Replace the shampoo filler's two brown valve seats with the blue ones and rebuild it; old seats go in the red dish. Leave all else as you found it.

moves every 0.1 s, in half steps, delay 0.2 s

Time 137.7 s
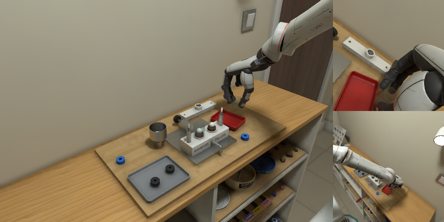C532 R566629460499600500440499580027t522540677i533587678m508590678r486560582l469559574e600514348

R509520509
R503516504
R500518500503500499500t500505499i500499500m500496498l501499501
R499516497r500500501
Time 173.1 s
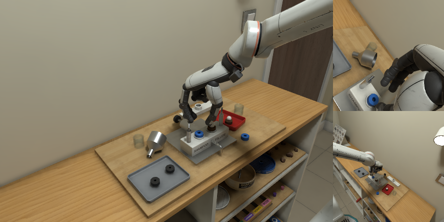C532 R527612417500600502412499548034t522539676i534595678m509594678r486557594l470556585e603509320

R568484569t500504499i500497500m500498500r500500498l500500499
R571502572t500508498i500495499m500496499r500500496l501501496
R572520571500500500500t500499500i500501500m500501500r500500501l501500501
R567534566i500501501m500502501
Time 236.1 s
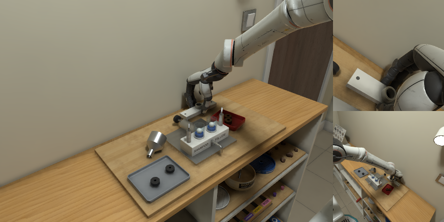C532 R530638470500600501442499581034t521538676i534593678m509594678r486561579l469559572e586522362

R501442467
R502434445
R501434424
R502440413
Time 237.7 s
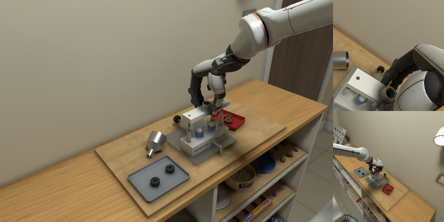C532 R529609418500600502442498582034t521538677i534593678m509594678r486561579l469559572e608509312

R500504500498500499500
R498510499
R498512499
R501508498
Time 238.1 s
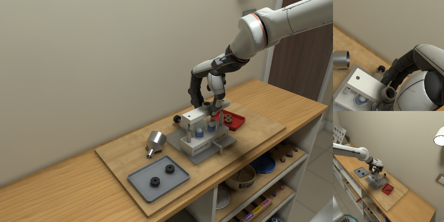C532 R529610418500600501442500582034t522538677i534593678m509594678r486561579l469559572e607509313

R502504501
R501500503
R503500499
R505498496
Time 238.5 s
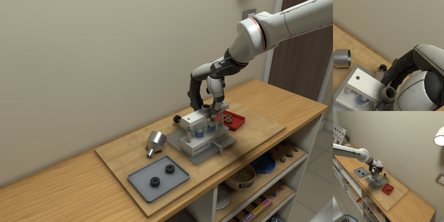C532 R529611418500600501442500582034t522538677i534593678m509594678r486561579l469559572e606509314

R504500497
R500502500
R499504502
R500504500
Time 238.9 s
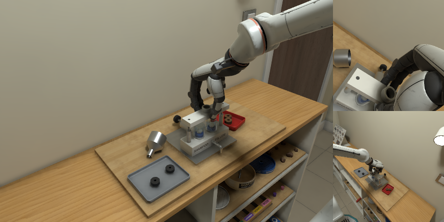C532 R529612417500600501442499582034t522538677i534593678m509594678r486561579l469559572e606509314

hold
hold
hold
R502504501
R502512501
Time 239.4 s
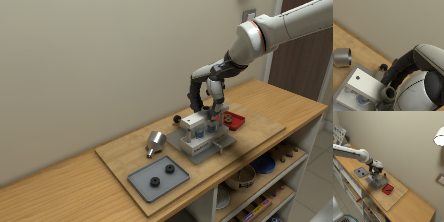C532 R529613417500600501442499582034t522538677i534593678m509594678r486561579l469559572e606509314

R502512501
R502508501
R502504501
hold
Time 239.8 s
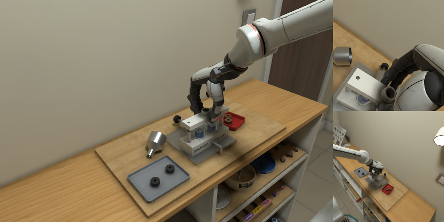C532 R529615418500600501442499582034t522538677i534593678m509594678r486561579l469559572e605509315

R502502501
R504502500
R504502497
R503504495
R500504496
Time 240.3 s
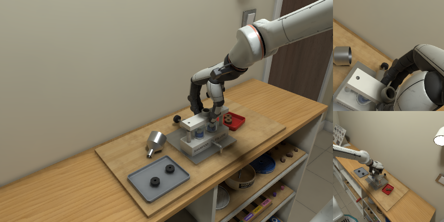C532 R529615418500600501442499582034t522538677i534593678m509594678r486561579l469559572e605509315

R496502498
R500504500
R502506501
R502508501
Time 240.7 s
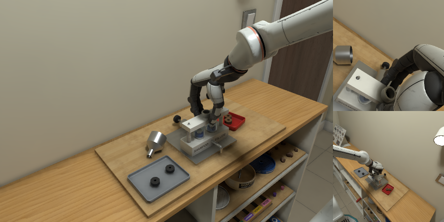C532 R529616417500600501442500582034t521538677i534593678m509594678r486561579l469559572e605509316

R502506501
R502504501
hold
hold
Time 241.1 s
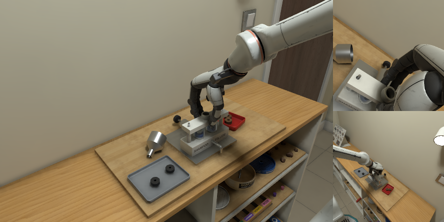C532 R529618418500600501442500582034t522538677i534593678m509594678r486561579l469559572e605508316

Rt502513497i499492498m499494498
Rt500499500i500499500m500499500
Ri500501500m500501500
Rt500499500i500502500m500502500
Rt500499500i500502500m500503500
R501498498t500498500i500503500m500503500
R500492500t500492500i500510500m500508500r500498505l501498505
R502484501t500493500i499508500l500498505
R502476501t500496500r501496506l501498508
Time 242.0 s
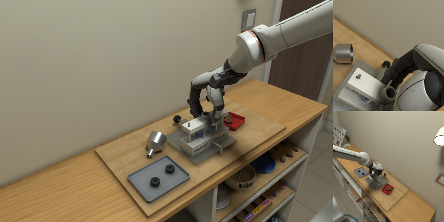C532 R529618418500600501442499582045t521533677i535599679m509599678r486560580l469558573e605509316

R501470498i499501499r500498507l501499506
R501458498r500499506l501499506
R497450496500498500500r500501505
R481456479r500500503l500500502
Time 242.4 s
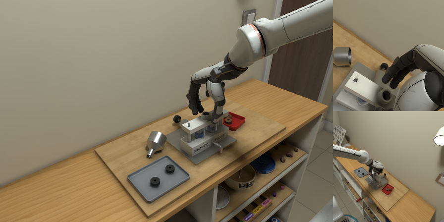C532 R529611418500600501442499582054t521529677i533604678m509604678r486557589l470556582e607509314

R463476458500496500500r500500503l501500501
R450496445500494500500
R443514437
R442526434497496501500
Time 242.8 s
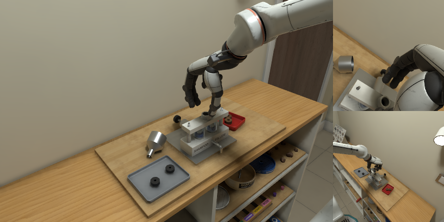C532 R523605412500600502441499580054t521529677i533604678m509604678r486557593l470556584e610509311

R443534437499494502500
R445542440500494500500
R449550442499494502500
R455560448499494502500
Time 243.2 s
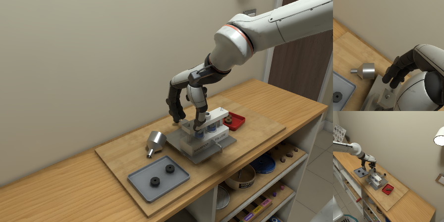C532 R510611398500600502438499578054t521529677i533604678m509604678r486557593l470556584e609509314

R462566456499496502500
R474564468499496502500
R485556481
R495540493499498502500
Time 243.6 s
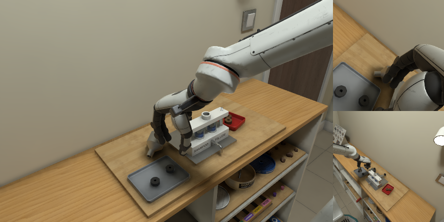C532 R500625387501600502435499576054t521529677i533604678m509604678r486557593l470556584e601509319

R499526497
R503512499
hold
hold
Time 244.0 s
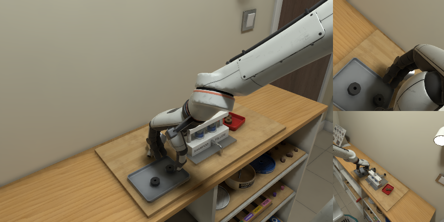C532 R498633385500600501434499575054t521529677i533604678m509604678r486557593l470556584e597509321

hold
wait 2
R501498503
hold
hold
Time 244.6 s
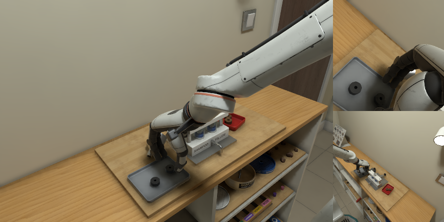C532 R498633385500600501434499575054t521529677i533604678m509604678r486557593l470556584e597509321

hold
R504512500t500505500i500496500m500495500
R504526500
R504528500t500505500m500495500
R503522499t500504500i500496500m500495500
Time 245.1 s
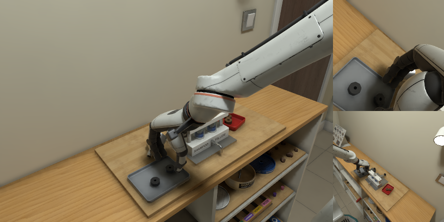C532 R499635385500600501434499575049t521531677i533602678m509602678r486557593l470556584e596509322

R502512501t500504500m500495500
R502506501t500504500i500496500m500495500
Rt500504500i500496500m500495500
Rt500504500i500496500m500495500
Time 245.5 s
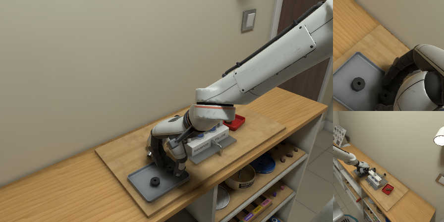C532 R499639385500600501434499575037t522537677i533597678m509595678r486557593l470556584e594509324

Rt500505500i500496500m500495500
Rt500505500i500496500m500495500
Rt499505500i500496500m500495500
Rt499505500i500496500m500495500
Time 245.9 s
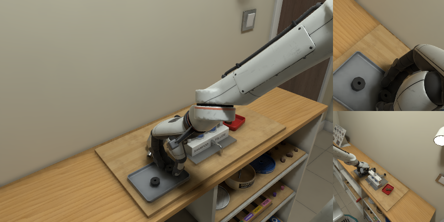C532 R499639385500600501434499575028t522542677i533593678m509589678r486557593l470556584e594509324

Rt499500500i500496500m500499500
Ri500496500
Ri500496500
Ri500496500
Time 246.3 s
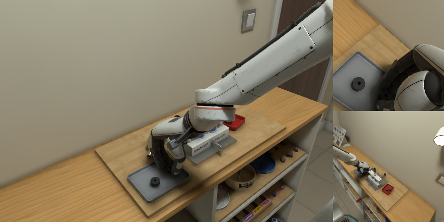C532 R499639385500600501434499575022t521544677i533587678m509586678r486557593l470556584e594509324

Ri500496500
Rt501509498i500498499m500496499r500500499
Rt502514497i499497499m500494498r500500496l500500496
R503496499t501512497i499498499m500496498l501500496
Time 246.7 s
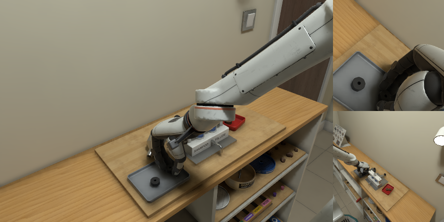C532 R499639385500600501434499575021t521543677i534584678m509586678r486557593l470556584e594509324

R503490499t501511497i499496499m499495498r500500496
R502482501t501512496i499494498m499493497r500500496l501501496
R502476501500498500500r500500496
R503478499500490500500r500501496l500501497
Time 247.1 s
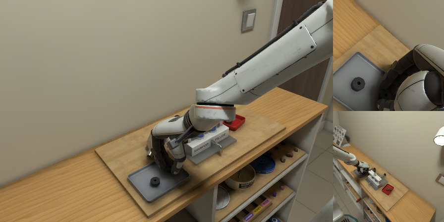C532 R499637385500600501434499575018t522547676i533585678m509586678r486557588l470556580e595509323

R503480499500484500500r500501496l500501497
R502484501498480499500t500513497i499494498r499501496l500501497
R502484501499480502500t501514496i499493497m500492497r499501496l500501497
R504484502499480502500t501516495i499492497l500501497
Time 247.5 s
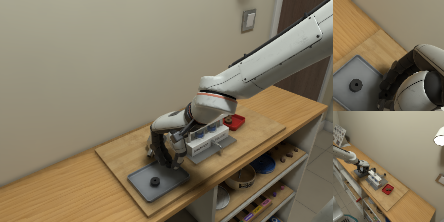C532 R499634385500600502428499569017t522546676i533585678m508585678r487557584l470557576e598509321

R504484502500480500500t501517495m500491496r500502498l500501498
R504486502500480500500l500501499
R504486502500480500500r500502499
R503484504499482502500
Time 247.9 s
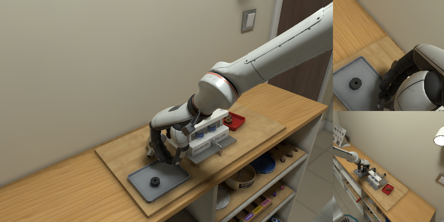C532 R499630386500600502418499557017t521547676i534584677m509585678r486559580l469559573e600509321

R504484502499482502500
R504486502500480500500
R504486502500480500500
R506482505500476500500
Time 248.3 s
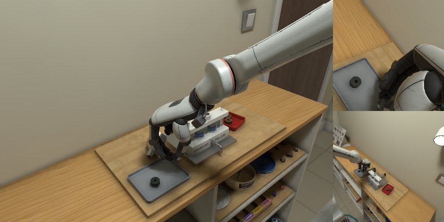C532 R500627386499600502411499545017t521547676i534584677m509585678r486560580l469559572e601509320

R507476508499468502500
R510472512499460502500
R510472512500458500500
R514470516500452500500
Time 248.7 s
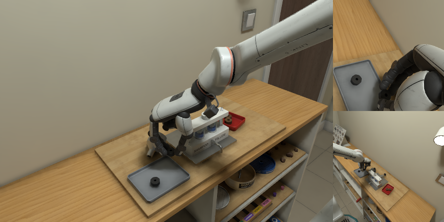C532 R501623388498600502403498525017t521547676i534584677m509585678r486560580l469559572e600509322

R519466523500440500500
R525462531500430500500
R528464537499424497500
R533468542499420497500
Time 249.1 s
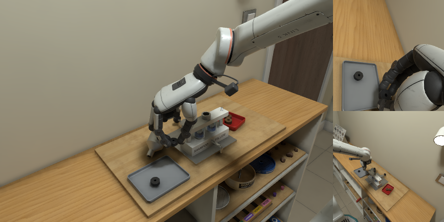C532 R504615393497600503403497476017t521547676i534584677m509585678r486560580l469559572e595510329

R535474545499416497500
R535480545500422496500
R531488541500436496500
R525494531500450496500
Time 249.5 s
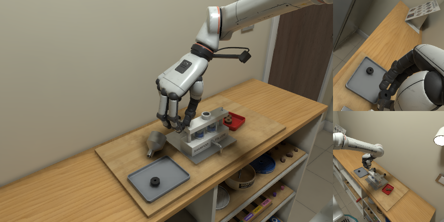C532 R511608402495600502434498425017t521547676i534584677m509585678r486560580l469559572e586515346

R519502521501464494500
R512506511501478494500
R507506504498490495500
Rr499501499
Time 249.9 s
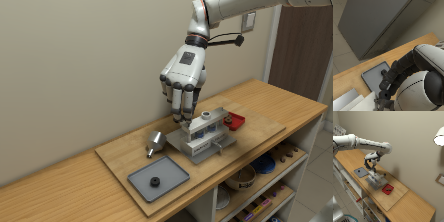C532 R514608407495600502457500410017t521547676i534584677m509585678r486560580l469559572e581519354

Rt500511497i499495498m500494497
hold
hold
hold
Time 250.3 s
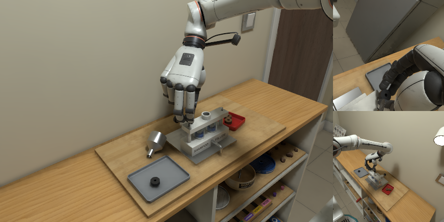C532 R515608407497600501459500409017t521546676i534585677m509585677r485561579l469559572e580520355

hold
R502498496
hold
hold
R505502498502500501500
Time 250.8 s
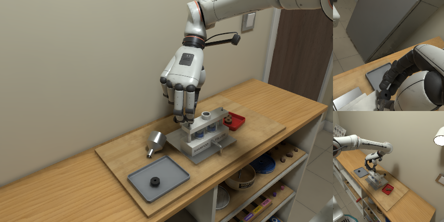C532 R515609407497600501459500409017t521546676i534585677m509585677r485561579l469559572e580520354

R507506499
R505506498
R503506499
R504504497
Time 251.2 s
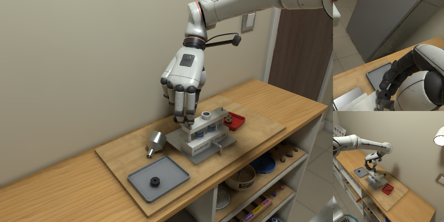C532 R515610407497600502459500409017t521546676i534585677m509585677r485561579l469559572e580520354

R505500498
R504498500
R501498503
R497498501
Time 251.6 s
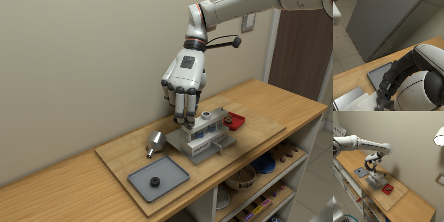C532 R516610407497600502459500409017t521546676i534584677m509585677r485561579l469559572e580520354

R496498498
R500498496
R504498493
R505498496
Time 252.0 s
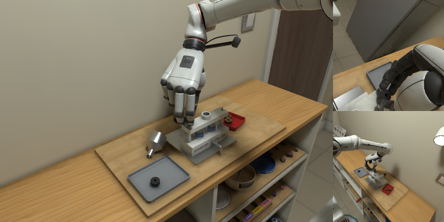C532 R515610407497600502459500409017t521546676i534584677m509585677r485561579l469559572e580520354

R504498500
R503502504
R502504501
hold
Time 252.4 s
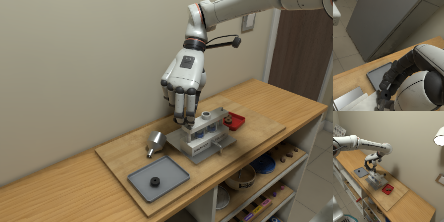C532 R515611407497600502459500409017t521546676i534584677m509585677r485561579l469559572e580520354

hold
hold
R503502499
R503506499
R503506499499504502500
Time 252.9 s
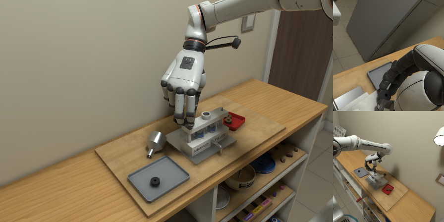C532 R515611407497600502459500409017t521546676i534585677m509585677r485561579l469559572e580520355

R503502499500508500500
R501498498499516497500t501512497i498494499r500501500
R499498497498530495500t502514496i498493498m499492497
R499498497497560496500t502511497i498494499m499493498
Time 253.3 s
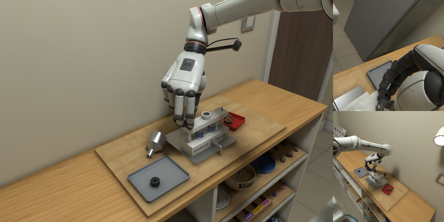C532 R515612407498600501453500412017t520546676i534585677m509586677r485561579l469559572e581520354

R501498498498586499500t502513497i499494498
R503498499502598501500t501515496i499493498m500493498
R501500498504600502500t501517495i499492497m500492497
R504498497503592504500t501518495
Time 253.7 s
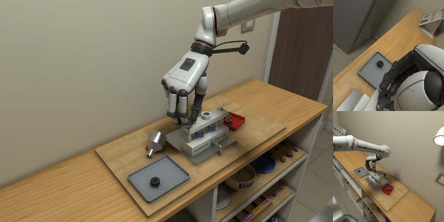C532 R515612407501600499412501452017t521546676i533584678m509584677r486561579l469559572e589514343

R503498499503582504500
R501500498504572502500
R501498498504558500500
R503498499503550499500
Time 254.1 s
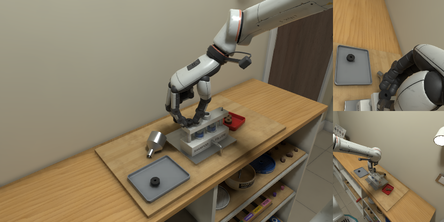C532 R515612407500600499401500514017t521546676i534584677m509584677r486561579l469559572e598509326

R503500499503546499500
R503500499503544499500
R503500499502540501500
R503500499502536501500
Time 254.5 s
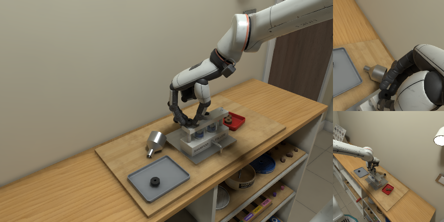C532 R515612407500600499411501546017t521547676i534584677m509585678r486561579l469559572e603508318

R503500499501534498500
R502500501501534498500
R502500501500534500500
R503500499500534500500
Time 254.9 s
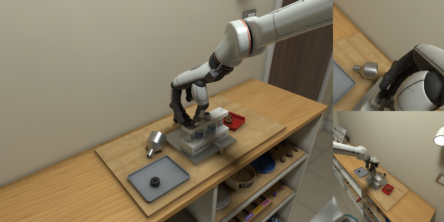C532 R515612406500600500427500569017t521547676i534585677m509585678r486561579l469559572e606509316

R503500499501536498500
R502500501501538498500
R502500501500538500500
R504500502500538500500
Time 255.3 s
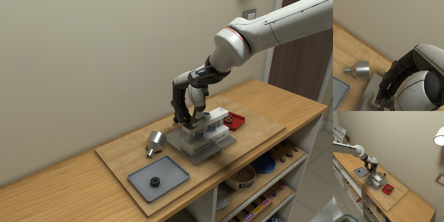C532 R515612406500600500448500585017t521547676i534585677m509585678r486561579l469559572e606509316

R504500502501540498500
R502500501501554498500
R504500502501574498500
R504500502500584500500
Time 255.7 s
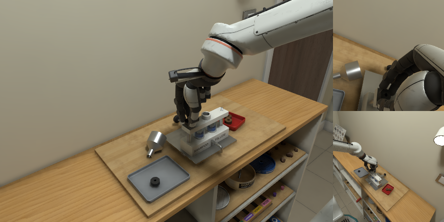C532 R515612406499600500483500599017t522547676i534585677m509585678r486561579l469559572e603509318

R504500502498592499500
R504500502499596497500
R502500501499600497500
R504500502496600498500
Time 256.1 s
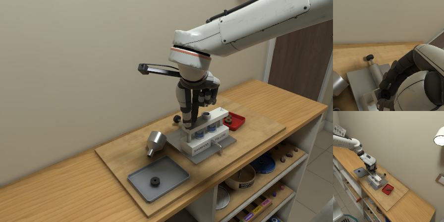C532 R515612406499600501542500591017t522546677i534584677m509584677r486561579l469559572e587511327

R504500502496600498500
R504500500496602498500
R504500500497602501500
R504500500497602501500
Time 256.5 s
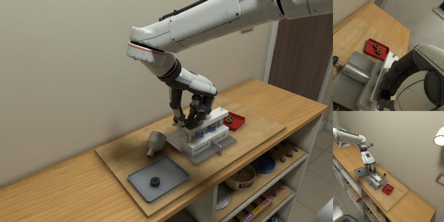C532 R515612407500600502596500527017t521546677i534584677m509584677r486561579l469559572e569519339

R504500500497600501500
R503500499496600503500
R503498499496604503500
R504498500496598503500
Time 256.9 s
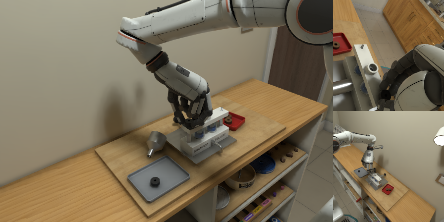C532 R515612407501600502587501451017t521546677i534584677m509584677r486561579l469559572e561527352

R504498500496592503500
R503498499497584505500
R503498499497550505500
R503496499498518504500
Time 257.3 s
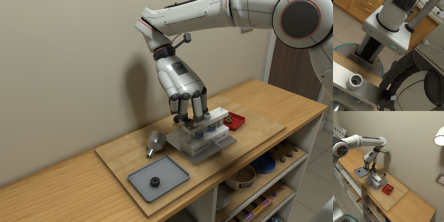C532 R515613407502600501535500406017t521546677i534584677m509584678r486561579l469559572e565529360

R501498498
hold
Rt502513496i498494498m500494497
R503498499500498504500t501505499i499498499m500498499
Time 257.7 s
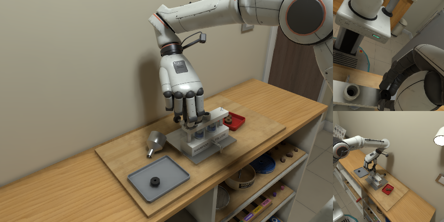C532 R515612407501600500527500404017t520546677i534584677m509584678r486561579l469559572e567529360

R503496499500496504500t500499500i500501500m500501500
R501496498499494502500t500499500i500501500m500501500
R501498498500486500500t500499500i500502500m500502500
R503498499500456500500t500499500i500502500m500503500
